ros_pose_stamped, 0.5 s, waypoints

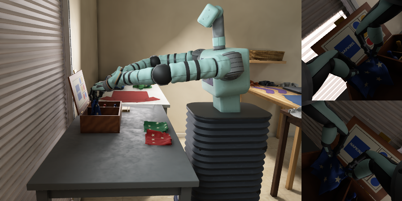R 715 -99 162, 29 23 -93, 92 19 33, 0, tips 13 30 104, 19 41 105, 3 44 103. L 715 -30 163, 30 -22 -93, -92 18 -34, 0, tips 14 -30 105, 19 -42 106, 4 -43 105. Base. Camera 516 1252 478, -8 -97 -24, -100 8 3
right_pose: {position: {x: 0.7146, y: -0.0989, z: 0.1624}, orientation: {x: 0.610, y: 0.771, z: 0.181, w: 0.044}}
right_gripper: {position: 0.0001}
right_thumb: {thumb_x: 0.0133, thumb_y: 0.0298, thumb_z: 0.1043}
right_index: {index_x: 0.0194, index_y: 0.0412, index_z: 0.1053}
right_middle: {middle_x: 0.0031, middle_y: 0.0438, middle_z: 0.1031}
left_pose: {position: {x: 0.7149, y: -0.0297, z: 0.1633}, orientation: {x: -0.614, y: 0.766, z: -0.184, w: 0.047}}
left_gripper: {position: 0.0000}
left_thumb: {thumb_x: 0.0143, thumb_y: -0.0300, thumb_z: 0.1046}
left_index: {index_x: 0.0192, index_y: -0.0423, index_z: 0.1056}
left_middle: {middle_x: 0.0045, middle_y: -0.0430, middle_z: 0.1049}
base: {forward: 0.0000, left: 0.0000, turn_left: 0.000}

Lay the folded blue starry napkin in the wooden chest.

right_pose: {position: {x: 0.7466, y: -0.1000, z: 0.1382}, orientation: {x: 0.600, y: 0.768, z: 0.209, w: 0.078}}
right_gripper: {position: 0.0000}
right_thumb: {thumb_x: 0.0147, thumb_y: 0.0488, thumb_z: 0.0966}
right_index: {index_x: 0.0153, index_y: 0.0263, index_z: 0.0979}
right_middle: {middle_x: 0.0034, middle_y: 0.0415, middle_z: 0.1019}
left_pose: {position: {x: 0.7475, y: -0.0289, z: 0.1386}, orientation: {x: -0.603, y: 0.765, z: -0.210, w: 0.083}}
left_thumb: {thumb_x: 0.0152, thumb_y: -0.0494, thumb_z: 0.0970}
left_index: {index_x: 0.0160, index_y: -0.0287, index_z: 0.0993}
left_middle: {middle_x: 0.0038, middle_y: -0.0379, middle_z: 0.1024}
base: {forward: 0.0000, left: -0.0001, turn_left: 0.000}
